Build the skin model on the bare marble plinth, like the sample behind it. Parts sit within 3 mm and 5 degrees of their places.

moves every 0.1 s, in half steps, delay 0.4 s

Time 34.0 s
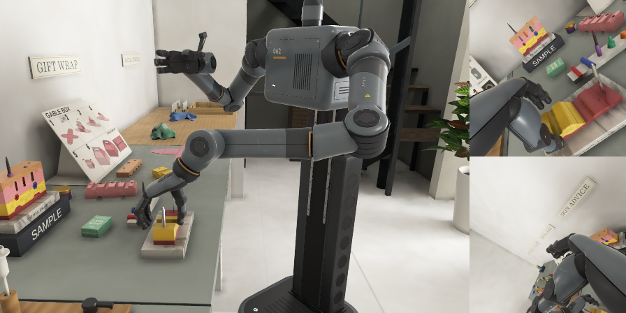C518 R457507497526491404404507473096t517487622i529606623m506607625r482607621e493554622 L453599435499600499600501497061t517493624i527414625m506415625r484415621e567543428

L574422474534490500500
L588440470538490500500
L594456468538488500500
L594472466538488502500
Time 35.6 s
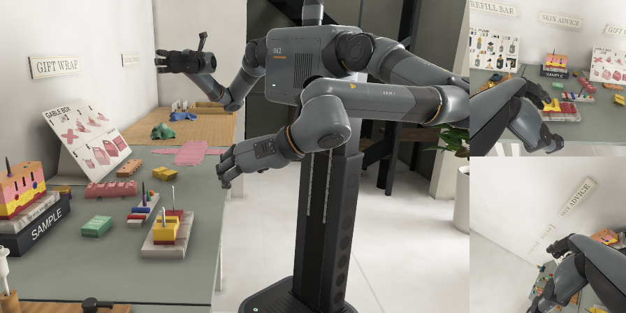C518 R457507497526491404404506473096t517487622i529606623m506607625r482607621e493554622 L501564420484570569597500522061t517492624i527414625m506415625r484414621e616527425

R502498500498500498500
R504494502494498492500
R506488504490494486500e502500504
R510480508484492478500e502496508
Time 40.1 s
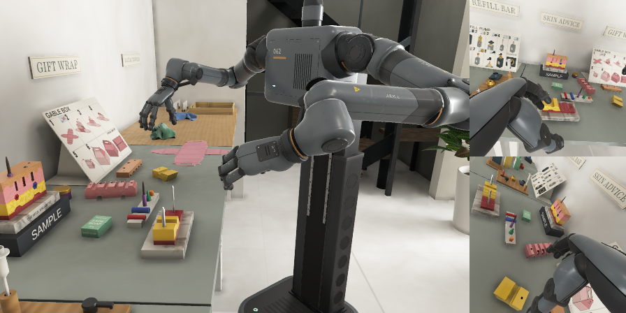C518 R430568552500600500437500423096t517487622i529606624m506607625r482607621e498531641 L502564420484569570597500522061t517492624i527414625m506415625r484414621e616528425

R500596500500498498500t500510501i500495501m500498500r500495500
R500592498t500501500i500498500m500497500r500498500
R500582498500500500500t500503500r500496500
R500568500t500501499i500498499m500495500
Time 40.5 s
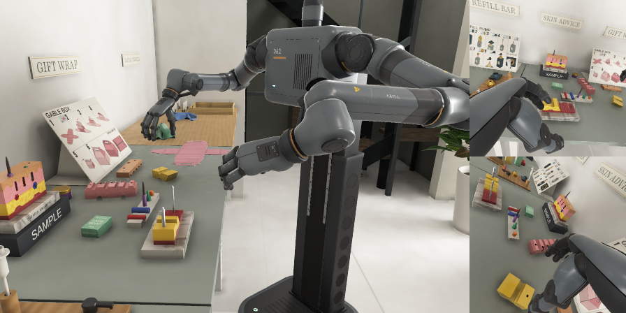C518 R430579552500600500437500423079t517498624i528594625m506595625r483594621e500534641 L502564420484569570597500522061t517492624i527414625m506415625r484414621e616528425

R500548500t500506500i500498500m500498500
R502526500t500520499i499489500m500494499
Rt500503500i500497500m500499500
R500500502t500495500i500502500
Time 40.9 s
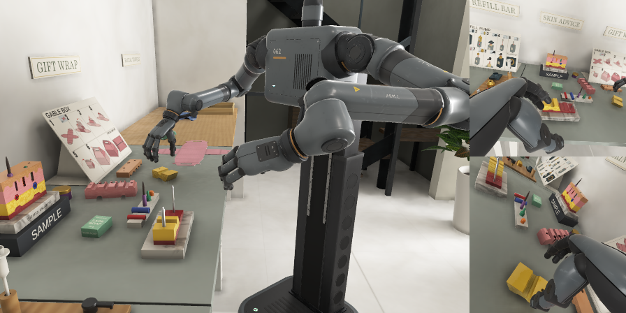C518 R430601551501600500437501422070t517504624i527590625m506591625r484589621e502542637 L502564420484569570597500523061t517492624i527414625m506415625r484414621e616528425

hold
hold
R500512500
R498526502
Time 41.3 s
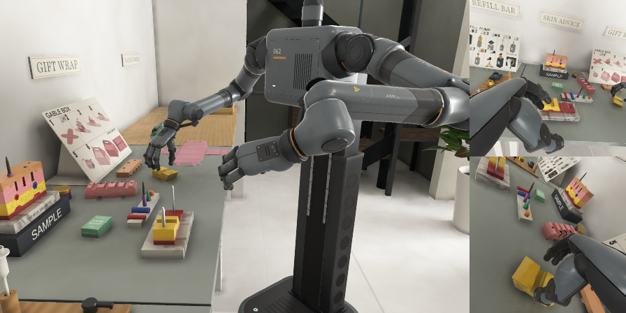C518 R430606551501600500437501422052t517516624i527582625m506587624r484588621e503543636 L502564420484569570597500522061t517492624i527414625m506415625r484414621e616528425

R498530502
R500528500
R502526498
R500522500
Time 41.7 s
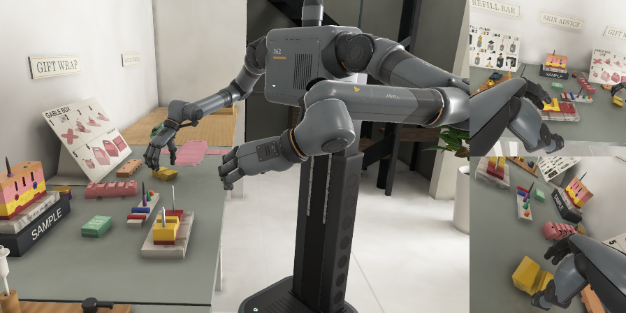C518 R430607552501600500437501422066t517506624i527588625m506588625r484588621e503543636 L502564420484569570597500522061t517492624i527414625m506415625r484414621e616528425

R500512500
hold
hold
hold
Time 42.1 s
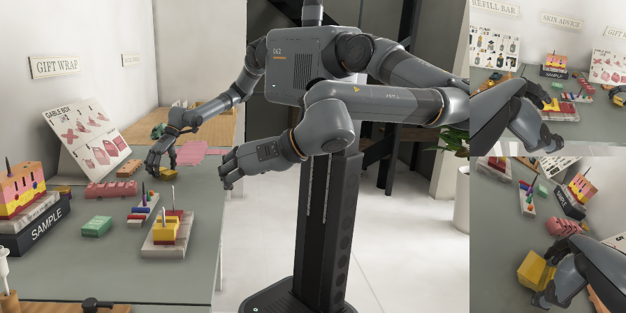C518 R430614552501600500437501422066t517506624i527588625m506588625r484588621e503546634 L502564420484569570597500522061t517492624i527414625m506415625r484414621e616528425

Rt500503500i500496500m500495500r500495500
hold
Rt500503500i500496500m500495500r500495500
Rt500503500i500496500m500495500r500495500
Rt500503500i500496500m500495500r500495500
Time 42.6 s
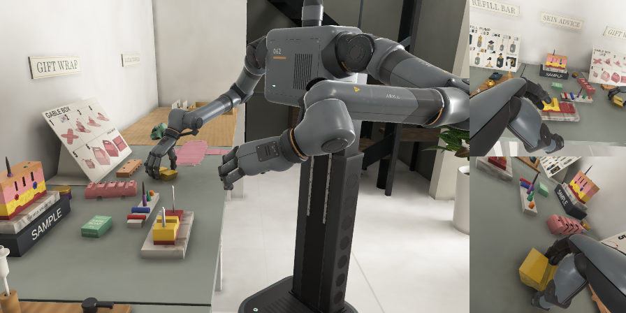C518 R430615552501600500437501422065t517506624i527587625m506588625r484587621e503547634 L502564420484569570597500522061t517492624i527414625m506415625r484414621e616528425

Rt500503500i500495500m500495500r500495500
Rt500504500i500495500m500495500r500495500
Ri500495500m500495500r500495500
Rt500504500i499495500m500495500r500495500
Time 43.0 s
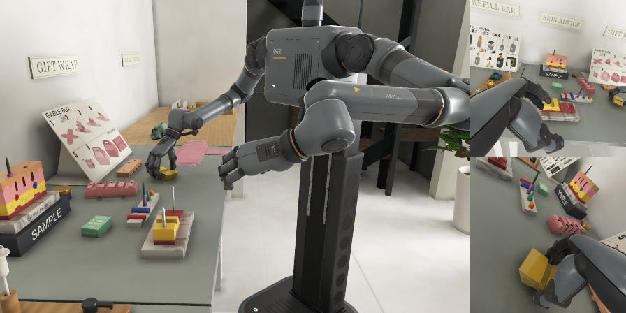C518 R430615552501600500437501422056t517510624i527583625m506582625r484581621e503547634 L502564420484569570597500522061t517492624i527414625m506415625r484414621e616528425

Rt500499500i499494500m500500499r500498500
Rt500504499i500497499m500499499
Rt500516498i500493499m500496499r500498499
Rt501526496i499489498m500493499r500497499
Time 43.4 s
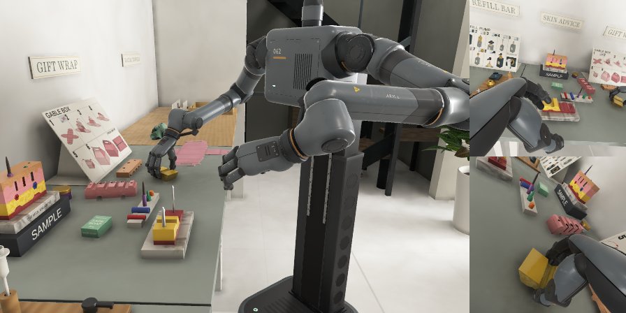C518 R430615552501600500437501422048t517512624i526577625m506576625r485576621e503547634 L502564420484569570597500522061t517492624i527414625m506415625r484414621e616528425

Rt502528494i499487497m500492498r500496499
R498490498t502528494i499485497m500490498
R496474496i499484497
R492454484
R486438466500502500500
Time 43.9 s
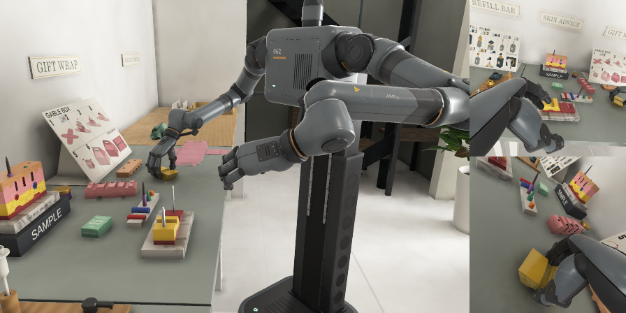C518 R430615552501600500437501422045t517513624i526575625m506575624r485575621e503547634 L502564420484569570597500522061t517492624i527414625m506415625r484414621e616528425

R482428444500506500500
R486424428502512500500
R496428416502516500500
R504434410500516502500
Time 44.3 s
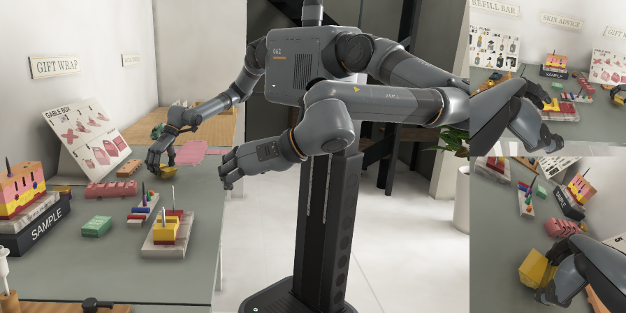C518 R429608549501600500437501422044t517514624i526575625m506575625r485575621e500545634 L502564420484569570597500522061t517492624i527414625m506415625r484414621e616528425

R512442404498518502500
R518452402500518500500
R524458398500520500500
R528464398500520500500
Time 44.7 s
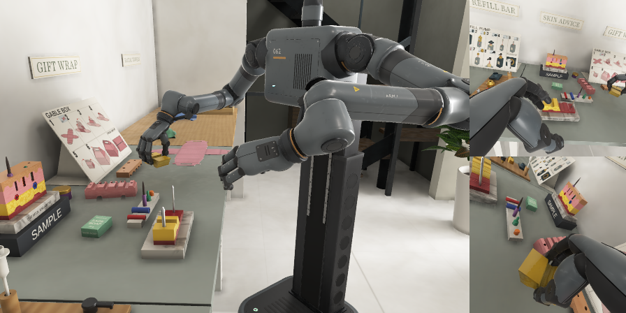C518 R427595536501600501431502428044t517514624i526575625m506575625r485575621e493549627 L502564420484569570597500522061t517492624i527414625m506415625r484414621e616528425

R532468396500520500500
R534472398500520500500
R538478398498522502500
R540482398498524502500
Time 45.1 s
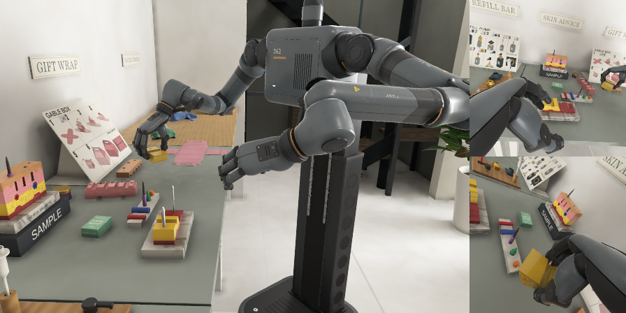C518 R431583512501600501420501440044t517514624i526575625m506575625r485575621e481559604 L502564420484569570597500522061t517492624i527414625m506415625r484414621e616528425

R542486398500526500500
R544490398500526500500
R544496400500528500500
R544500402498534500500e514480388
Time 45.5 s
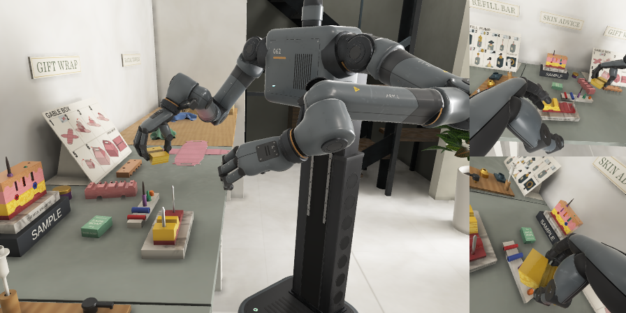C518 R437578493500600501413501451044t517514624i526575625m506575625r485575621e476562587 L502564420484569570597500522061t517492624i527414625m506415625r484414621e616528425

R540502414498536500500e504466402
R532506432498536502500e508468416
R522514454498530502500e516480438
R512524476500520500500
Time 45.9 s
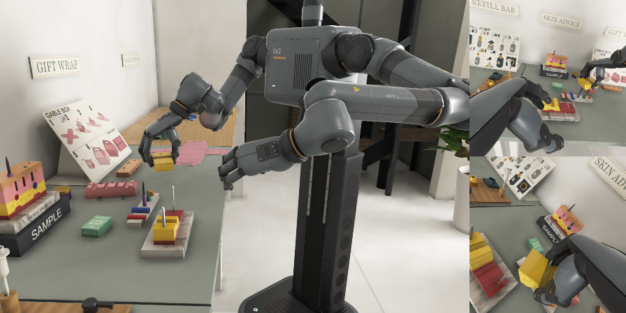C518 R447576468501600501404501473044t517514624i526575625m506575625r485575621e478560555 L502564420484569570597500522061t517492624i527414625m506415625r484414621e616528425

R506520490500510500500
R502510498t503528494m500490497
hold
hold
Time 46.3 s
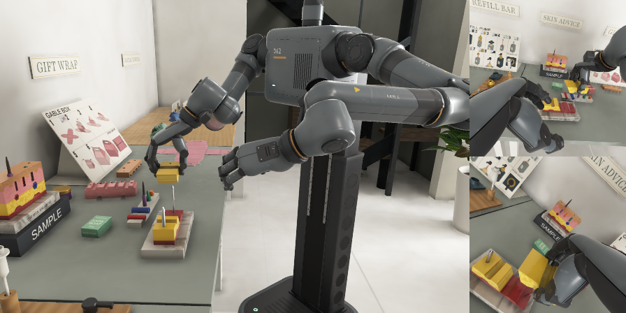C518 R453578455500600501400500495044t517514624i526575625m506575625r485575621e480556543 L502564420484569570597500523061t517492624i527414625m506415625r484414621e616528425

hold
R498508502
R498516504500498498500
R498520504
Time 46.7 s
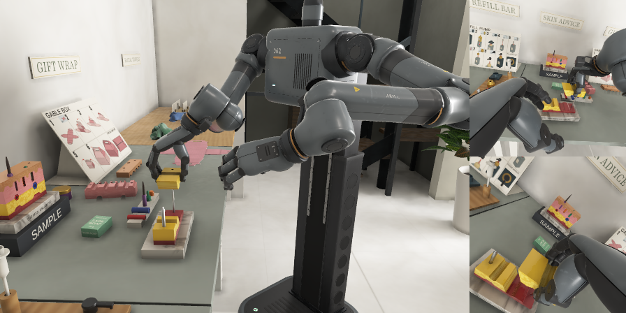C518 R454581454500600501400500500044t517514624i526575625m506574625r485574621e481556541 L502564420484569570597500522061t517492624i527414625m506415625r484414621e616528425

R500518502
R500516500
R500514500
hold
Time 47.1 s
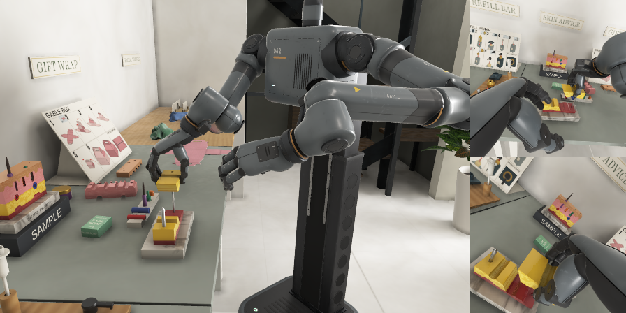C518 R454584454501600501400501499044t517514624i526575625m506574624r485574621e481557542 L502564420484569570597500522061t517492624i527414625m506415625r484414621e616528425

R500504502
hold
hold
hold
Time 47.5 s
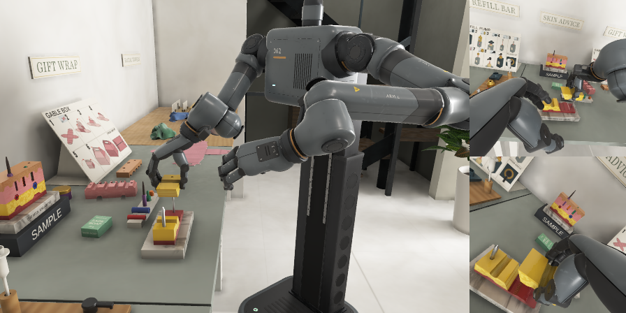C518 R454587454501600501400501499044t518514624i526575625m506574624r485574621e482557543 L502564420484569570597500522061t517492624i527414625m506415625r484414621e616528425

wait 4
R500516502500498500500
R500536502
R500546502
R502548502500498500500
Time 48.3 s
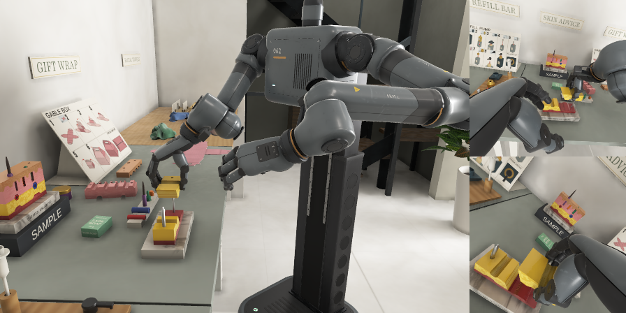C518 R454587454501600501400501499044t518514624i526575625m506574624r485574621e482557543 L502564420484569570597500523061t517492624i527414625m506415625r484414621e616528425

R500550500
R500548500498498500500
R500540502e500504506
R500528502t500521497i499488498m500492498r500498500
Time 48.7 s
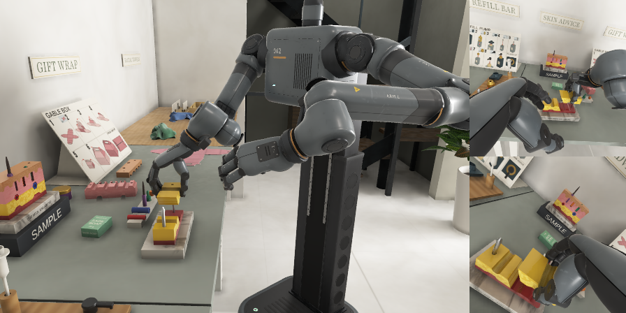C518 R454593455501600501400501498044t518514624i526575625m506574624r485574621e483559544 L502564420484569570597500523061t517492624i527414625m506415625r484414621e616528425

R500514500t500507499i500496499m500497499r500499500
Rt500499500i500501500m500501500r500501500
Rt500499500r500501500
Rt500499500i500502500m500502500r500502500
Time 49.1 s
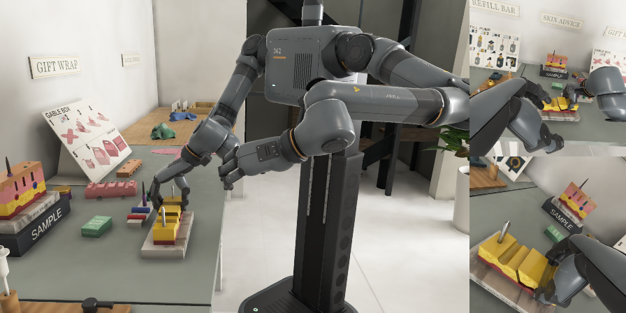C518 R454603455501600500400501496044t518514624i526575625m506574624r485574621e484560546 L502564420484569570597500522061t517492624i527414625m506415625r484414621e616528425

R500500500t500499500i500503500m500503500r500503500
Rt500496500i501507500m500506500r499507500
Rt500494500i501509500m500509500r499509500
Rt500496500m500507500
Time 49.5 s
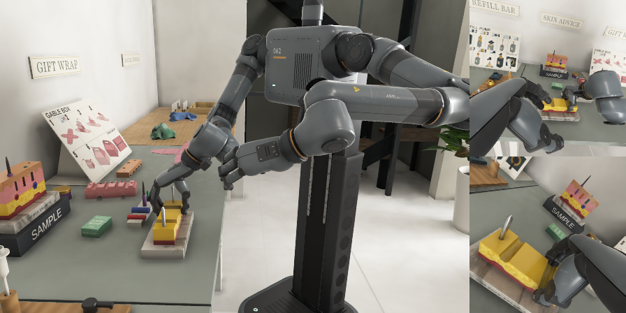C518 R454605455501600500400501496049t518511624i526576625m506576625r485575621e484560546 L502564420484569570597500522061t517492624i527414625m506415625r484414621e616528425

Rt499500500i500503500
hold
hold
Li500499500m500501499
